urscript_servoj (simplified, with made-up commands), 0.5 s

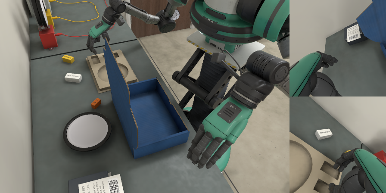R joints -8 23 25 135 22 -89 15, 393 -381 67, 0 0 -100, 95 -31 0, 34, tips 15 22 124, 23 71 125, 6 72 125, -10 40 66, -21 39 60. L joints 33 50 -3 121 48 -97 25, 493 311 204, 0 0 -100, -100 0 0, 96, tips 15 12 123, 21 -106 124, 4 -106 125, -12 -107 122, -28 -104 102. Torso joints 240. Base. Camera 814 445 687, -45 -53 -72, -77 64 1
right: servoj([-0.1335, 0.4072, 0.4279, 2.3477, 0.3921, -1.5543, 0.2692])
right: rq_move(164)
right: set_thumb([0.015, 0.022, 0.124])
right: set_index([0.023, 0.071, 0.125])
right: set_middle([0.006, 0.072, 0.125])
right: set_ring([-0.010, 0.040, 0.066])
right: set_little([-0.021, 0.039, 0.060])
left: servoj([0.5683, 0.8734, -0.0466, 2.1086, 0.8405, -1.6862, 0.4347])
left: rq_move(0)
left: set_thumb([0.015, 0.012, 0.123])
left: set_index([0.021, -0.106, 0.124])
left: set_middle([0.004, -0.106, 0.125])
left: set_ring([-0.012, -0.107, 0.122])
left: set_little([-0.028, -0.104, 0.102])
set_torso([0.240])
set_base([0.000, 0.000, 0.0000])

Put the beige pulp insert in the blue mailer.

right: servoj([-0.2010, 0.3602, 0.3704, 2.2793, 0.3122, -1.4012, 0.2585])
right: rq_move(201)
right: set_thumb([0.015, 0.027, 0.124])
right: set_index([0.023, 0.067, 0.125])
right: set_middle([0.006, 0.068, 0.125])
right: set_little([-0.021, 0.040, 0.060])
